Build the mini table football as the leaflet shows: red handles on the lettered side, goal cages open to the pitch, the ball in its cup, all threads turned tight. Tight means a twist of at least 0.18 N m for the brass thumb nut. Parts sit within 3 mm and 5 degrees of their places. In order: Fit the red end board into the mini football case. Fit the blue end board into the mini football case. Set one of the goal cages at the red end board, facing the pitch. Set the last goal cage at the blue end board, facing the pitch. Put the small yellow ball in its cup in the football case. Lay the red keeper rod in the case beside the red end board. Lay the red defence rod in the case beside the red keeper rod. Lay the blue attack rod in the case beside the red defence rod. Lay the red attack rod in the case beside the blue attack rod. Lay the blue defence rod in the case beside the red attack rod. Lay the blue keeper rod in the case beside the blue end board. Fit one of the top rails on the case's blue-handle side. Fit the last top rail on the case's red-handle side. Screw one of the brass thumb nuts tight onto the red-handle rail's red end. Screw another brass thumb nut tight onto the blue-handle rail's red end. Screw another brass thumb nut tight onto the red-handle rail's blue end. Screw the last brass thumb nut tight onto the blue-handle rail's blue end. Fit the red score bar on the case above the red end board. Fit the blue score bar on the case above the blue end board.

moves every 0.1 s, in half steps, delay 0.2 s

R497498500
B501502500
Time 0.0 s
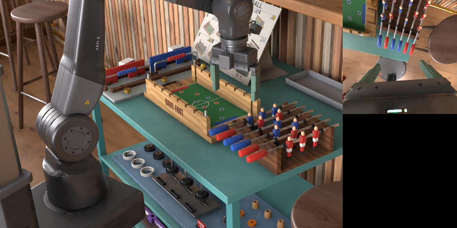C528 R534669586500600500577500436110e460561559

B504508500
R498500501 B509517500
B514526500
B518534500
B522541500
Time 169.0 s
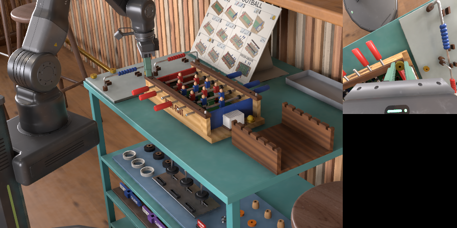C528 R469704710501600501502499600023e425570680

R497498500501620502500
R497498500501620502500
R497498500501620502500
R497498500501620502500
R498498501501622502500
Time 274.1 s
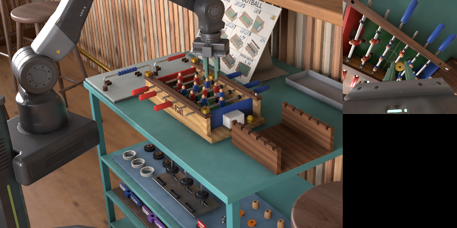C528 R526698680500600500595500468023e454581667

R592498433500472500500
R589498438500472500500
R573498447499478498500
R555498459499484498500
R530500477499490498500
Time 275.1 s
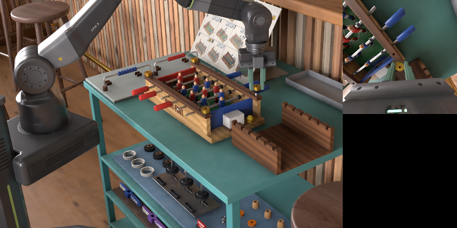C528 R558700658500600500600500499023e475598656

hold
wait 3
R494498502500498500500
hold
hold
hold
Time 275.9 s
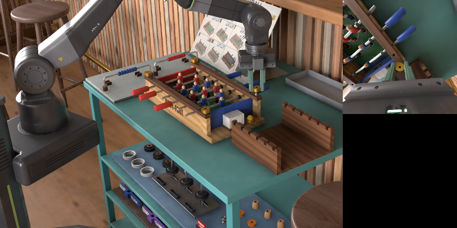C528 R557701659500600500600500500023e476599657

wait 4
R497502500
R497504500
R497504500
R497504500
R497504500
R497504500
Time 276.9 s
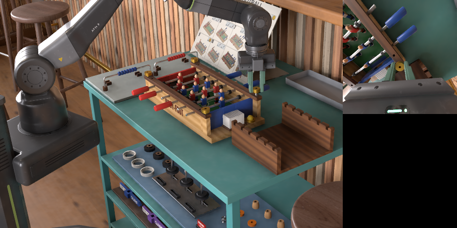C528 R557702659500600500600500500023e476599657

R497504500
hold
R497498500
hold
hold
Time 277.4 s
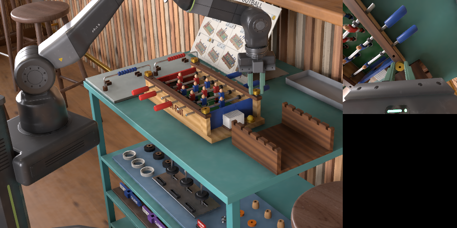C528 R557704658500600500600500500023e476600657

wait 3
R498498501500548500500
R498498501500596500500
R498498501502614499500
R497498500502614499500
R497498500500614500500
R497498500500614500500
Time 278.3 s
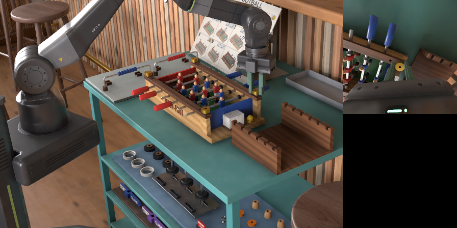C528 R558704658500600500579500438023e476600657

R496498501500616500500
R496498501500616500500
R497498502502614499500
R496498501502614499500
R497498502502614499500
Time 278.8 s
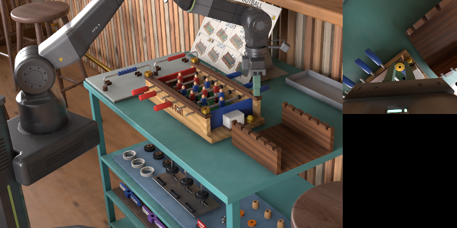C528 R558704658500600500474500403023e476600657

R497498502502614499500
R497498502502616499500
R497498502502616499500
R497498502502614499500
R497498502502614499500
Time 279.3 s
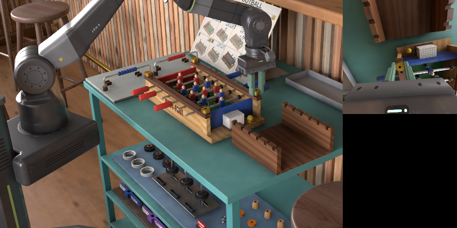C528 R558704658500600500406500466023e476600657

R497498502502614499500
R497498502502614499500
R497498502502616499500
R497498502502608499510
R497498502502568499500
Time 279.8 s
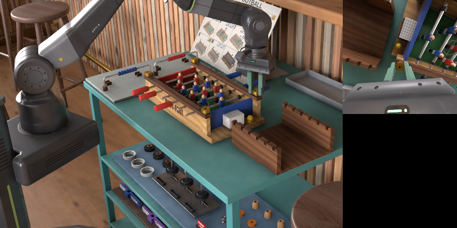C528 R557704658500600500425500566023e476600657

hold
hold
R499498498500492500500
R500498500500450500500
R500498500499406498500
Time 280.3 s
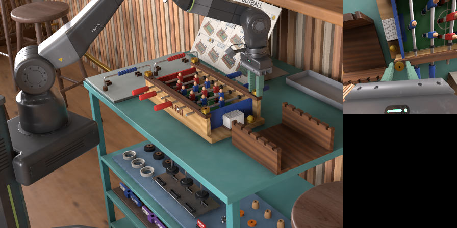C528 R557704658500600500455500589033e476599657

R498498501499384498500
R497496500500380500500
R497498500500380500500
R497498500500380500500
R497498500500380500500
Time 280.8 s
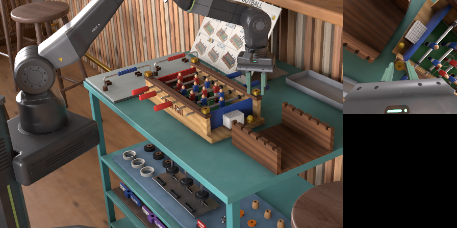C528 R557704658500600500402500521033e476600657

R497498500500380500500
R497498500500380500500
R498498501500380500500
R498498501499380498500
R497498500499378498500
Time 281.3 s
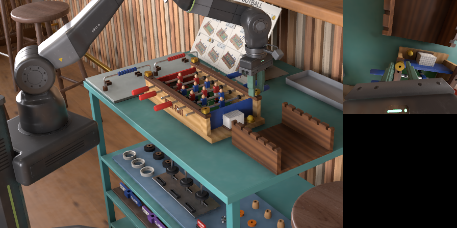C528 R557704658500600500447500415033e476600657

R497496500500378500500
R497498500500380500500
R497498500500380500500
R497498500500380500500
R497498500499380498500
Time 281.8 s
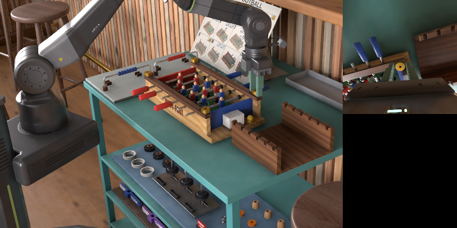C528 R557704658500600500544500410033e476600657

R497498500499380498500
R498496501500380500500
R498498501500380500500
R497498500500380500500
R497498500499380498500
